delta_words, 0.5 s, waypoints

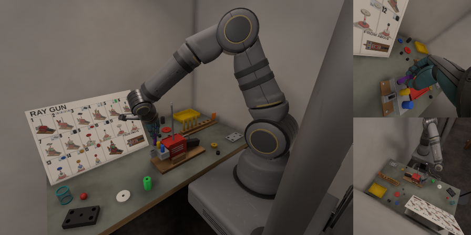R -102 363 574, 1 100 2, 24 -2 97, 9, tips 12 27 104, 20 48 105, 5 49 105. Base. Camera 507, -1 45 89, 100 3 0

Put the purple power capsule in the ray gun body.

R down 13 tipaway 0 close 9t501510497i499496499m500495498 B500500500
